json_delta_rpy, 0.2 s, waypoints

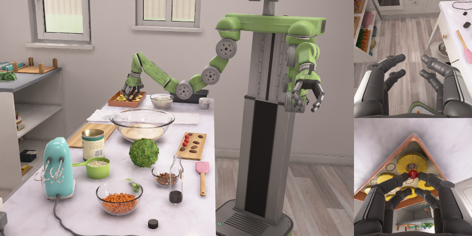R 293 -719 961, -6 -37 -93, 99 -14 0, 16, tips 18 -15 146, 18 17 147, -18 10 145, -18 -10 145. L 475 384 1156, 64 30 -71, 43 -90 0, 31, tips 18 24 147, 18 -23 147, -18 -24 147, -18 23 147. Base. Camera 1854 785 1519, -77 -56 -30, -60 80 3

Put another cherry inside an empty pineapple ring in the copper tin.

{"right": {"position": {"x": -0.5, "y": 0.4, "z": -10.8}, "rotation": {"roll": -0.1, "pitch": -0.1, "yaw": 0.0}, "grip": 0.01, "thumb": {"thumb_x": 0.0, "thumb_y": 3.1, "thumb_z": -0.5}, "index": {"index_x": 0.0, "index_y": -5.6, "index_z": -1.6}, "middle": {"middle_x": 0.0, "middle_y": -0.1, "middle_z": 0.0}, "ring": {"ring_x": 0.0, "ring_y": 0.1, "ring_z": 0.0}}, "left": {"position": {"x": -0.2, "y": 0.1, "z": 0.0}, "grip": 0.24, "thumb": {"thumb_x": 0.0, "thumb_y": 0.1, "thumb_z": 0.0}, "index": {"index_x": 0.0, "index_y": 0.3, "index_z": 0.5}, "middle": {"middle_x": 0.0, "middle_y": -0.7, "middle_z": 0.2}, "ring": {"ring_x": 0.0, "ring_y": 0.3, "ring_z": 0.3}}, "base": {"forward": -0.1, "left": -0.2, "turn_left": 0.0}}
